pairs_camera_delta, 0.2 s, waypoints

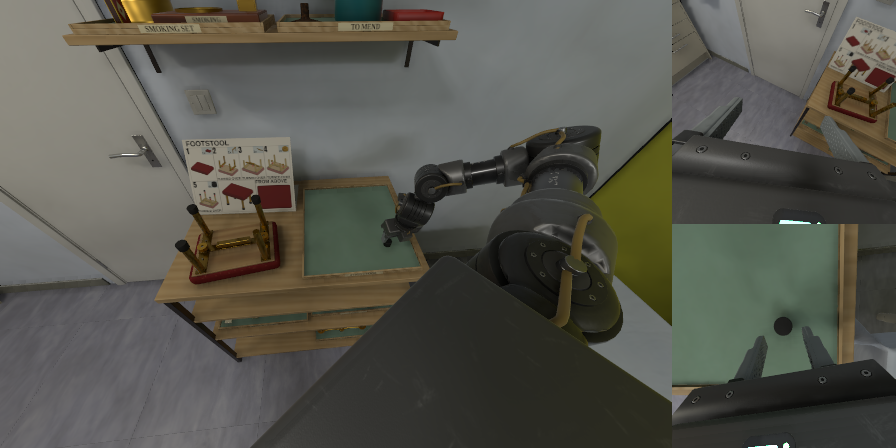R 196 48 784, -8 42 90, 97 -17 17, 50. L -574 166 145, -39 -10 91, 90 -24 36, 110. Base. Head -41 46. Camera 1486, 0 -69 -72

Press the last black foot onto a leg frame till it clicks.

R: position x=-3 y=+11 z=+24 rotation rx=-0.2 ry=-0.1 rz=+0.0 | L: position x=+0 y=+0 z=+0 | base forward=+0 left=+0 turn_left=+0.0 | head pan=+0.1 tilt=+0.0
